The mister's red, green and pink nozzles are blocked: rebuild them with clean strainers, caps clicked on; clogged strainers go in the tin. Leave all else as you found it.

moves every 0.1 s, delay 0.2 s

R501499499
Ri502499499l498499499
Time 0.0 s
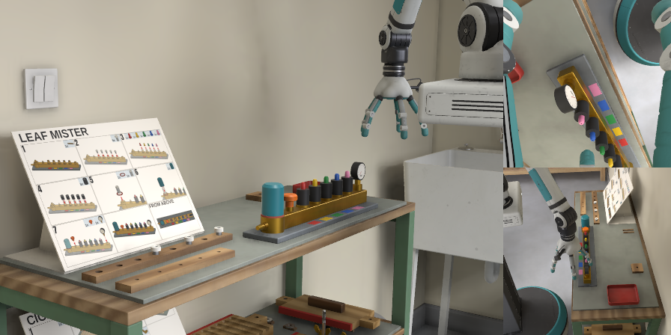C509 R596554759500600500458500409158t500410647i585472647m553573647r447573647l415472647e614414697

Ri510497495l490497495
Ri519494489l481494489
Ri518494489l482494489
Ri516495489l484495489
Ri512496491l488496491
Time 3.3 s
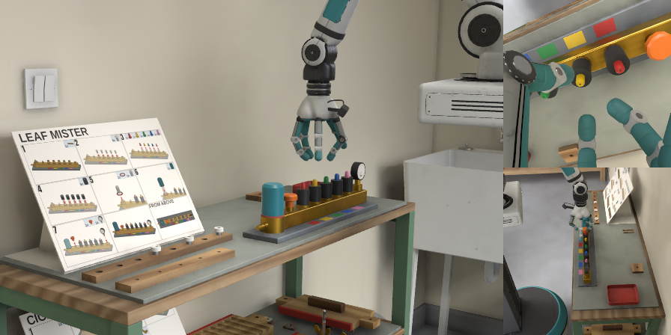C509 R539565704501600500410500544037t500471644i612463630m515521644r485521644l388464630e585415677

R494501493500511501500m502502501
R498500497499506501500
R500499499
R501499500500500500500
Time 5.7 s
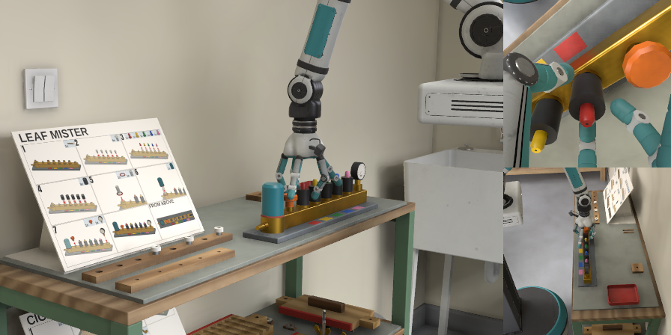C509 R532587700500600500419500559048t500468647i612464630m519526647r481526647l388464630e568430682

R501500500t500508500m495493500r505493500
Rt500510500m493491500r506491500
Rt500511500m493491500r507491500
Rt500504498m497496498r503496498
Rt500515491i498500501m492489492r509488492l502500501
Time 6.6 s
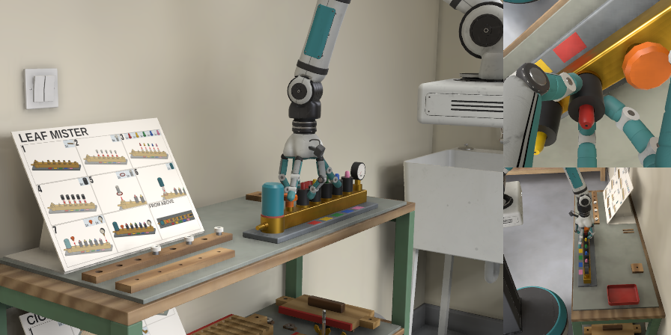C509 R532587700500600500419500559025t500480645i607465634m512516646r487517646l393465634e568431682

R502477500t500527481r517477482
R501470501t500526482i497501502l503501502
R498468503
R495471506
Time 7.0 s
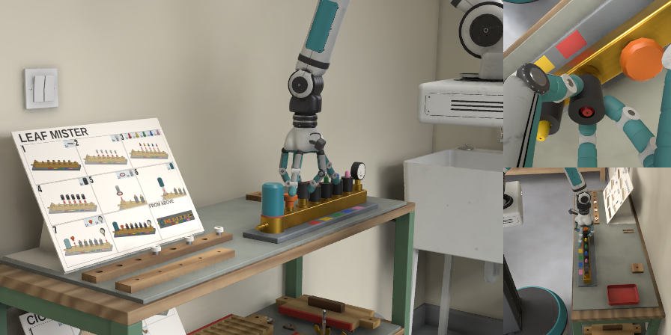C509 R532580700500600500419500559024t500480645i602467639m513516646r488518646l398467639e573424679

R487480513i497501502m483480483l503501502
R479491521
R474507525
R473521525
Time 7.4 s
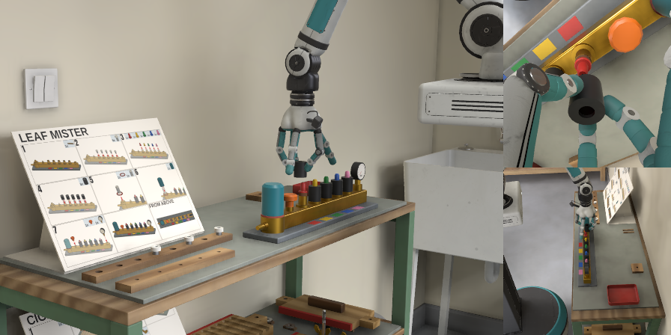C509 R526570705500600500419500559024t500480645i598468641m513516646r488518646l402468641e576422679

R475532521
R477538517
R482538511
R488535506
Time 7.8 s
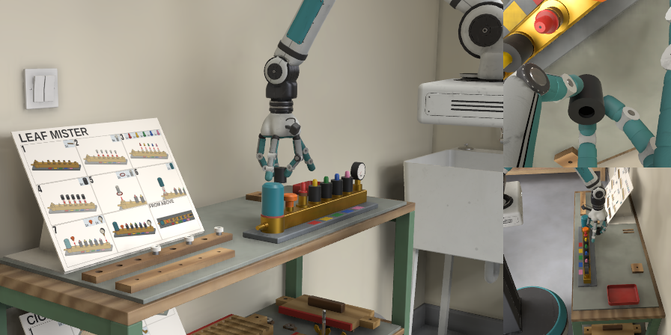C509 R516580714501600500419501559024t500480645i597468641m512516646r488518646l403468641e565436687

R493532502
R496529500
R498521500i499501501m482481483r517476481l501501501
R500512500
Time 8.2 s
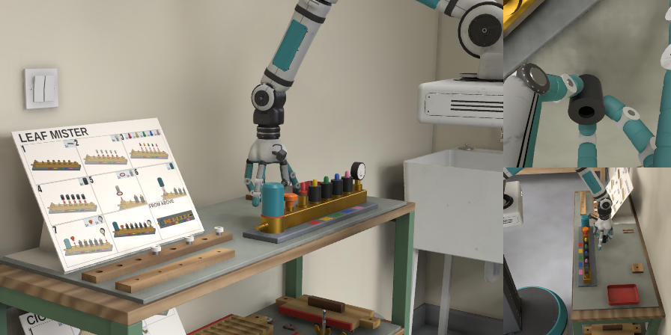C509 R510598716500600500419501559024t500480645i597468641m512516646r488518646l403468641e558449690

R501505500i500501500l500501500
Ri502499498l498499498
hold
Ri499500500l501500500
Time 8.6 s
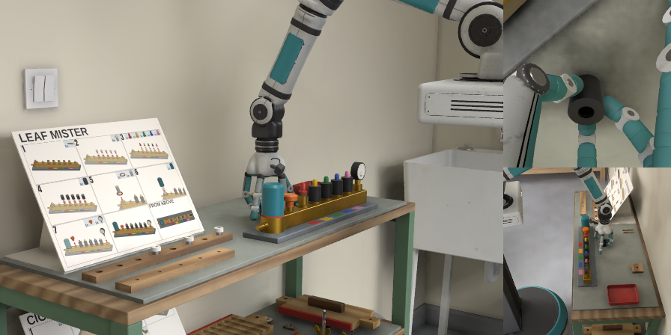C509 R510601716500600500419500559024t500480645i597469642m512516646r487517646l403469642e557452690

Rt500520488m486485489r514482487
R501498500t500507497i499501501m495495497r505493497l501501501
Rt500499500i501500500m500501500r500500501l499500500
R502498500r500501500
Rt500500499m500500499r500500499
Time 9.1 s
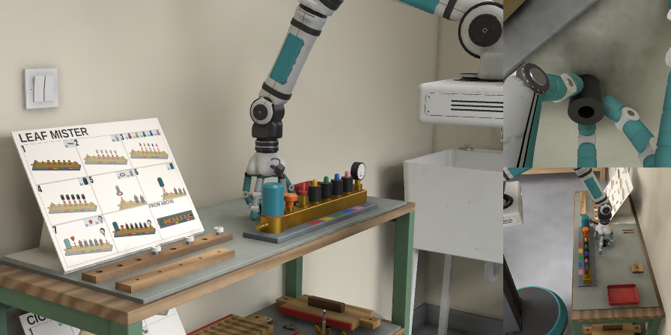C509 R510601716500600500419500559026t500479646i597469642m512517646r487518647l403469642e557451690

Rt500500499m500500499r500500498
Rt500498499m501502499r499501499
R501498500
R501496500r499502500
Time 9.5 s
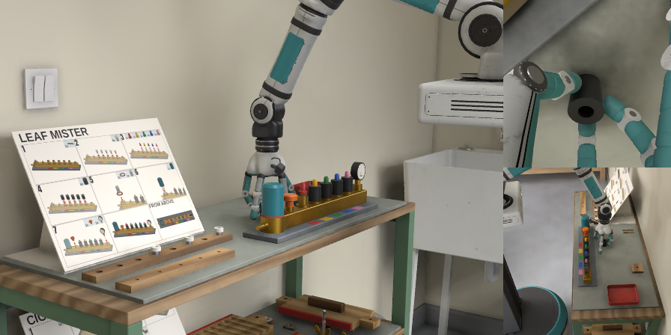C509 R510601716500600500419500559030t500477645i598469641m513518646r486519647l402469641e557451690

R501486500t500499501i505498497m501502501r499502500l495498497
R502475500t500499501i507497494m501502501l493497494
R508462498t500498501m501502501
R516455494t500498501i505498496l495498496
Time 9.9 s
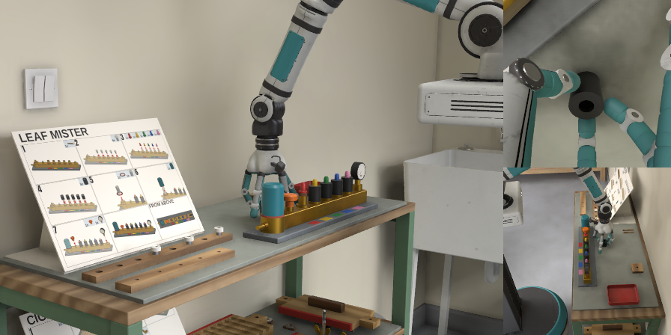C509 R510597716500600500419500559034t500475645i601467639m514520646r485521646l399467639e559447689

R524454488i512496490m501501500l488496490
R530460482
R533472476i507498494m501500500l493498494
R533486473i503499497l497499497
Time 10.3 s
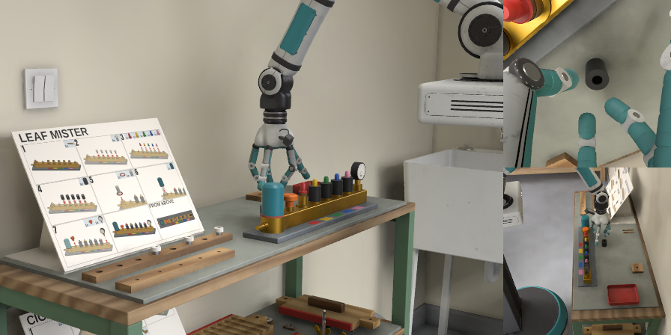C509 R519576711499600500419499559037t500473646i610464632m515522646r484522646l390464632e570429683

R528503476
R521516482
R512520490i502500498l498500498
R504518497
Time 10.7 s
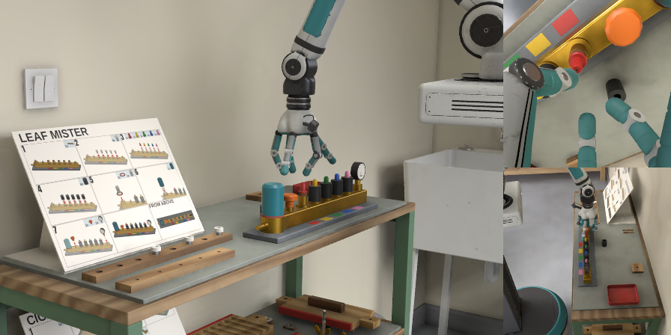C509 R531576701500600500419500559037t500473646i611464631m516522646r484522646l389464631e574424679

R501511500500499500500i503499497l497499497
hold
hold
R502499500
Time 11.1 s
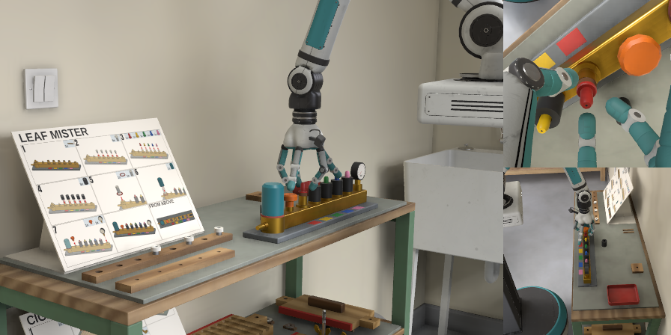C509 R532582700500600500419500558037t500473646i611464631m516522646r484522646l389464631e571427680

hold
hold
Rt500501500i501500499m499499500r501499500l499500499
Rt500504500m497497500r503496500
R501499500
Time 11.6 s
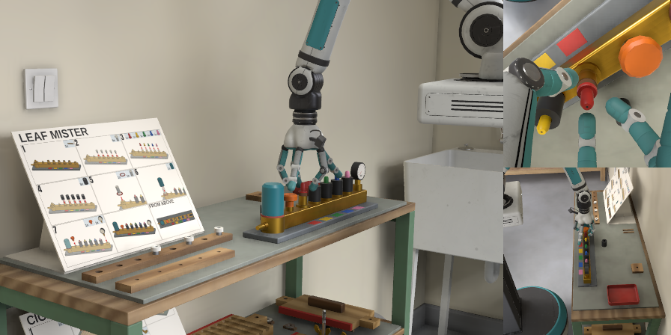C509 R532582700500600500419500558036t500474646i612464630m516521646r485521646l389464630e571427680

Rt500504500m497497500r503496500
Rt500504500m498496500r503496500
Rt500504500m498496500r503496500
Rt500504500m498496500r503496500
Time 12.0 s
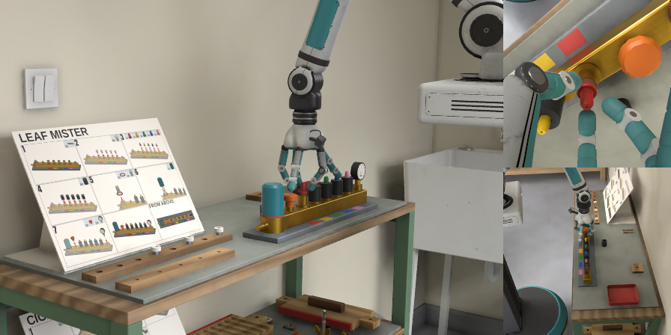C509 R532582700500600500419500558026t500479646i611464631m513518646r488517647l389464631e571427680

Rt500504500m497496500r503496500
Rt500504500m497496500r503496500
Rt500504500m497496500r503496500
Rt500504500m497496500r503495500
